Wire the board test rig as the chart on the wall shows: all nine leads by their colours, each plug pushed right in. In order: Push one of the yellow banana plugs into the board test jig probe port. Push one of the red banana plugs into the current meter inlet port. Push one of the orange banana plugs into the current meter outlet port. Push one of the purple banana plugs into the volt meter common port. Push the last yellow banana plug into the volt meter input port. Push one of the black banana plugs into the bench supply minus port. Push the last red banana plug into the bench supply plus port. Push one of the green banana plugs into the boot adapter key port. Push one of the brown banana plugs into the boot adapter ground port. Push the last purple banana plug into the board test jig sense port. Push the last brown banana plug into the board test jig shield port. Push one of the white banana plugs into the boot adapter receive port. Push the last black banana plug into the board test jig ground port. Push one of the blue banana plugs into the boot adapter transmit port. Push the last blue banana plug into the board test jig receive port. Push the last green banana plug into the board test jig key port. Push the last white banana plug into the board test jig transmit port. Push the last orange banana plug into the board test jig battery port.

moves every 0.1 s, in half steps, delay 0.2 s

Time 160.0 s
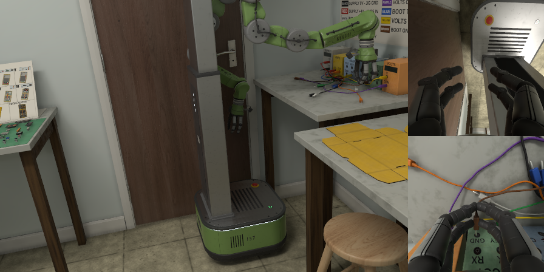C521 R670602646500600499481500598000t519498646i518507646m482511645r482490645e594549645 L526676739476597496518500402050t518533646i518467646m482467646r482533646e485564740

hold
hold
hold
hold
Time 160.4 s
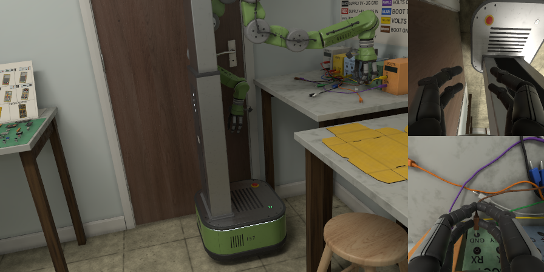C521 R670602646500600499481500598000t519498646i518507646m482511645r482490645e594549645 L526676739476597496518500402050t518533646i518467646m482467646r482533646e485564740

hold
hold
hold
hold
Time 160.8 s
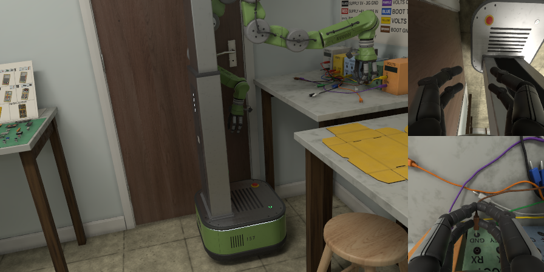C521 R670602646500600499481500598000t519498646i518507646m482511645r482490645e594549645 L526676739476597496518500402050t518533646i518467646m482467646r482533646e485564740

hold
hold
hold
hold
